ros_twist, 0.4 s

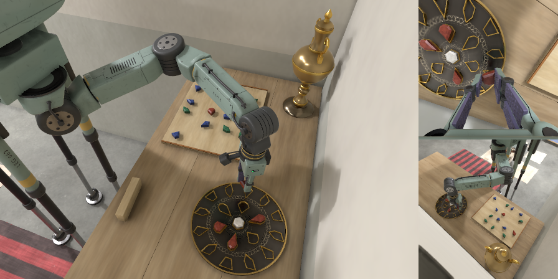R 771 111 79, -1 0 -100, -54 84 1, 24. Base. Camera 862 -341 794, -28 59 -76, 90 43 0

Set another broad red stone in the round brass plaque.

twist: {linear: {x: 0.123, y: -0.211, z: -0.021}, angular: {x: 0.00, y: 0.01, z: -0.63}}
gripper: {position: 0.000}
cmd_vel: {linear: {x: 0.000, y: 0.000}, angular: {z: 0.000}}
